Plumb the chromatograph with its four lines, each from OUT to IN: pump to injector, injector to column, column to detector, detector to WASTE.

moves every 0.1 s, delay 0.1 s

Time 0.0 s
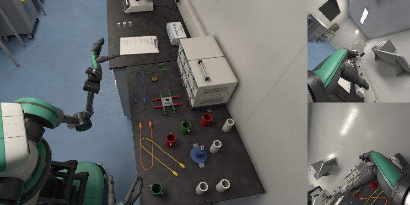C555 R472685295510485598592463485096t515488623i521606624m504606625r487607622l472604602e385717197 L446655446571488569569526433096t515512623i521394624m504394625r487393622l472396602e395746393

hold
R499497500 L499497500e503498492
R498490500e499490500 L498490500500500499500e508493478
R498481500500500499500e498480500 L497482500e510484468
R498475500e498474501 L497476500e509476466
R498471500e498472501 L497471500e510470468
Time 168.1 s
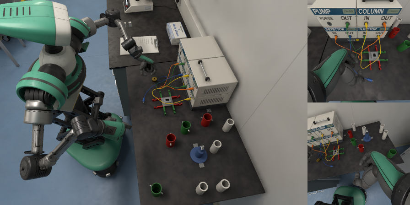C555 R463682355496573568592529474014t517527606i517567608m507544574r490540566l479540559e380696312 L492712447503583445410478462014t517473606i517433608m507457574r490460566l479460559e436674543

L489528488502518492500
L491538491501518492500
L493543493500517491500
L495543495500515492500
L496537495500513493500
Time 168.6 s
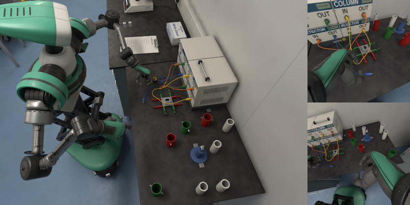C555 R463682355496573568592529474014t517527606i517567608m507544574r490540566l479540559e380696311 L487728442499585447401491489014t517473606i517433608m507457574r490460566l479460559e433679545

L497527496500509495500
L498517498500505497500
L499508500500502498500
hold
L500500500
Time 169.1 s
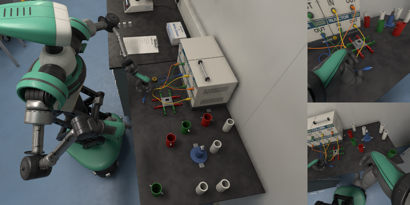C555 R463682355496573568592529474014t517527606i517567608m507544574r490540566l479540559e380696311 L486740440498585447400500504014t517473606i517433608m507457574r490460566l479460559e431684545

hold
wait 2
L500502496e504499497
L499506490499499500500
L499510484
L499516481499498500500
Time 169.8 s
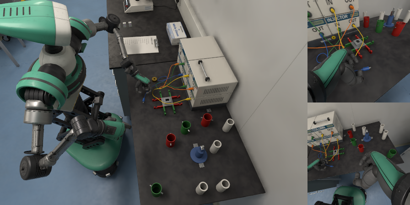C555 R463682355496573568592529474014t517527606i517567608m507544574r490540566l479540559e380696312 L485742437498584446400500503014t517473606i517433608m507457574r490460566l479460559e432684543

L500517484499498500500
L500516490499499500500
L499512496
L499509499
hold
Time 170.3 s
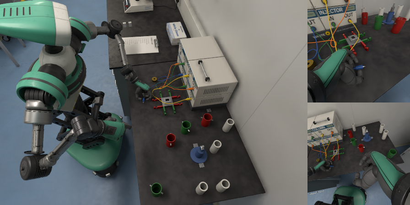C555 R463682355496573568592529474014t517527606i517567608m507544574r490540566l479540559e380696312 L485750431499584445400500501014t517473606i517433608m507457574r490460566l479460559e435692538

hold
Ll500501500
hold
hold
hold
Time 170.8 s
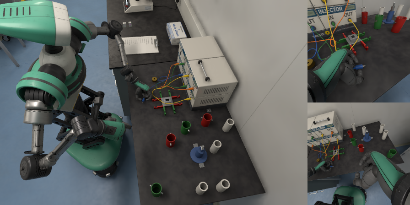C555 R463682355496573568592529474014t517527606i517567608m507544574r490540566l479540559e380696312 L485750431499584446400500502014t517473606i517433608m507457574r490460566l479461559e435692538

hold
Ll501500501
L500501500t500497500i500503499
Lt500495500i501505499
Li501505500l500499500
Li500505500
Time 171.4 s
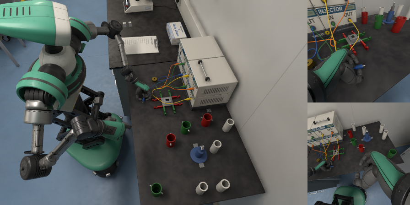C555 R462682355496573568592529474014t517527606i517567608m507544574r490540566l479540559e380696312 L485751431499584446400500502009t517470606i518436607m507457574r490460566l479461560e435692538

Li500505500
Lt500498500i500505500
Lt500497500i501505500
Lt500501500i500501500
Lt501489495i502511494m500500498r500500498l500500499
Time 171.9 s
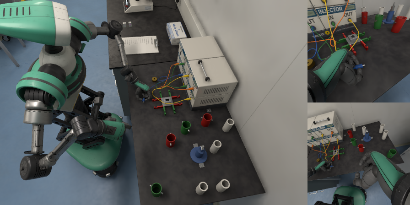C555 R462682355496573568592529474014t517527606i517567608m507544574r490540566l479540559e380696312 L485751431499584446400500501004t517468607i518442608m507457574r490460566l479461560e435692538

Lt503478487i505520486m500500497r500500497l500500497
Lt504471480i506525479m500500497r500500497
L500500500499500500500i506525480m500500497r500500497l501500497
Lm500500497r500500497
Lm500500497r500500497l501499498
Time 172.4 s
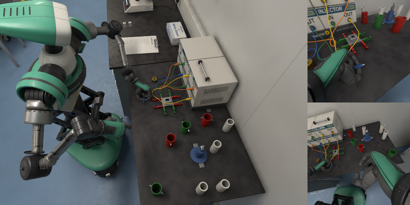C555 R463682355496573568592529474014t517527606i517567608m507544574r490540566l479540559e380696312 L485751431499584445400500502000t518465606i519443607m507457570r490460562l479460556e435692538

Lt504473480i506526480m500500497r500500497l500500498
hold
L500497500m500500497r500499497l500500498
L500493500
L500483500
L500474500t504473479i506527479m500499498r500499499l500499498
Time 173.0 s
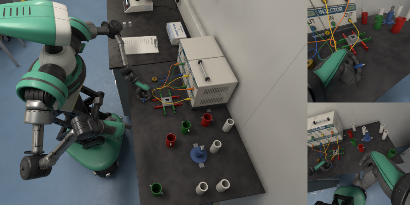C555 R463682355496573568592529474014t517527606i517567608m507544574r490540566l479540559e380696312 L485750431499584445400500501000t518464606i519443607m507457565r490459558l479460553e435692538

L500464500500498500500
L501458501500495501500
L503454502500491503500m500499499r499499499l500499499e508484501
L505453503500488504500e512483498
L506454504500485504500
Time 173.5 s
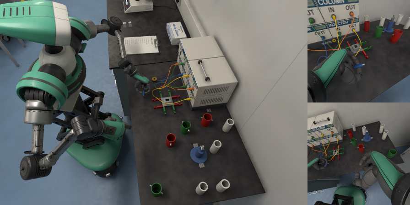C555 R463682355496573568592529474014t517527606i517567608m507544574r490540566l479540559e380696312 L486731432502583445400498494000t517464606i519443608m507456563r490458557l478459551e437686539

L508458505499483504500
L511465506499481505500
L515473508499481505500
L519482510498481505500
L521489512498481504500
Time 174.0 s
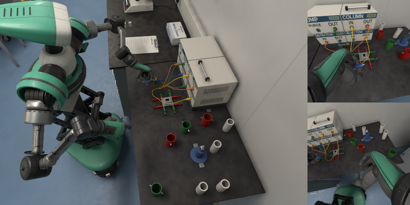C555 R462682355496573568592529474014t517527606i517567608m507544574r490540566l479540559e380696311 L492711435512583446407490464000t517464606i519443608m507455563r490458556l478458551e443680535

L523494513498481504500e509496491
L524495513497481504500
L524496513497481504500
L523497513497481504500
L524499513497481504500
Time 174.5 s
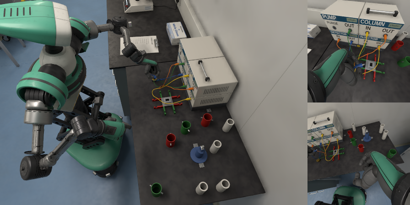C555 R463682355496573568592529474014t517527606i517567608m507544574r490540566l479540559e380696311 L504707442524582448426481436000t517464606i519443608m507455563r490458556l478458551e448679530

L524500513497480503500
L524501513497480502500
L524502513496481502500
L523504513496481502500e507499489
L523504512495481502500
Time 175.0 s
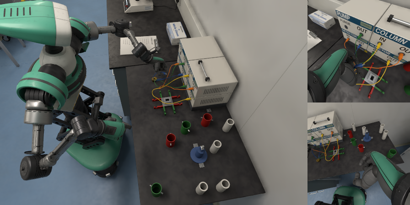C555 R463682355496573568592529474014t517527606i517567608m507544574r490540566l479540559e380696311 L517708449536580453453472416000t517464606i519443608m507455563r490458556l478458551e452680524

L522506512495481502500
L520511510496481502500
L516518508496481501500
L513523507495481501500
L511529506495482500500
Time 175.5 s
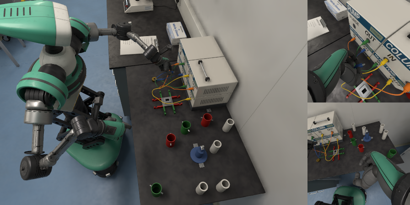C555 R463682355496573568592529474014t517527606i517567608m507544574r490540566l479540559e380696311 L529713454548579461485464408000t517464606i519443608m507455563r490458556l478458551e455682517

L509533504496483500500e501512488
L509537503497485500500e501512488
L509537502497489500500e500512488
L509536502498494500500
L508530502499497500500
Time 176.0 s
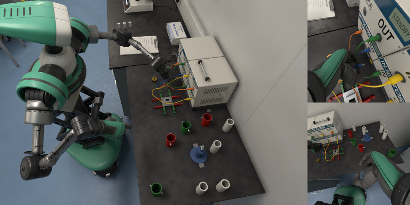C555 R463682355496573568592529474014t517527606i517567608m507544574r490540566l479540559e380696312 L535733457557576471512457411000t517464606i519443608m507455563r490458556l478458551e455690510

L506523501
L504514501
L502507501
hold
hold
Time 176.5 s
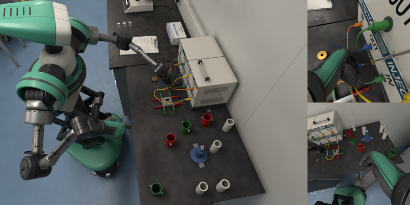C555 R463682355496573568592529474014t517527606i517567608m507544574r490540566l479540559e380696312 L537741458558576472514457411000t517464606i519443608m507455563r490458556l478458551e454692508

L499500500
L500501500
L505505500500499498500
L511510500500498497500
L515514501500498497500
L518514502500498497500e500508486
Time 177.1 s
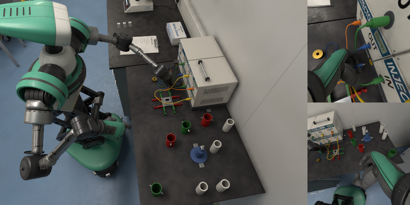C555 R462682355496573568592529474014t517527606i517567608m507544574r490540566l479540559e380696312 L540744458560575473514456411000t517464606i519443608m507455563r490458556l478458551e455693506

L516509502500499497500e501507487
L513504502
L509501501
L506501501
hold
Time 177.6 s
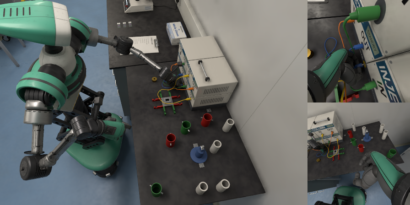C555 R462682355496573568592529474014t517527606i517567608m507544574r490540566l479540559e380696312 L546747458563573474514456411000t517464606i519443608m507455563r490458556l478458551e455695501

hold
hold
L502498500
L502496500
L502495500
L501493500500500500500t505474480r500499500
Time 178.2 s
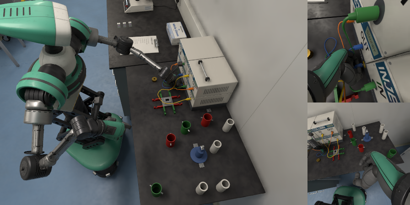C555 R462682355496573568592529474014t517527606i517567608m507544574r490540566l479540559e380696312 L546747459563574474514456411000t517463606i518442608m507455563r490458556l478458551e455695501

L501492500
L501492500
hold
hold
hold
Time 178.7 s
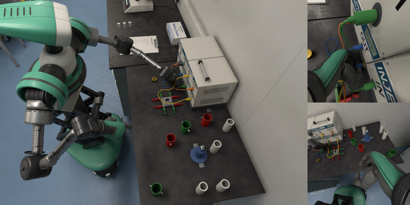C555 R463682355496573568592529474014t517527606i517567608m507544574r490540566l479540559e380696311 L546747459562574474515457411000t518463606i518442609m507455563r490457556l478458551e456695501

hold
Lt504473479i507529477
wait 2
L503494501
L505494501
L507494501
L508494501
